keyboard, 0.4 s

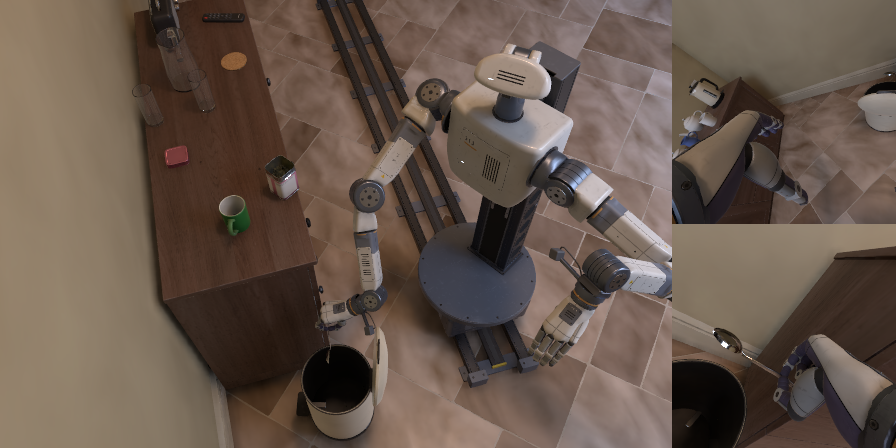R -159 1790 796, -34 94 -8, -94 -34 -6, 0, tips 18 36 105, 20 48 107, 7 45 62, -10 43 56, -22 41 51. L 401 1313 550, 0 100 0, 72 0 69, 96, tips 15 12 123, 21 -106 124, 4 -106 125, -13 -107 122, -28 -104 102. Base. Camera 2323, -6 83 56, 100 7 0

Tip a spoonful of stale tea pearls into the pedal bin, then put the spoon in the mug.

R> a5 r64 w5 i6 l1
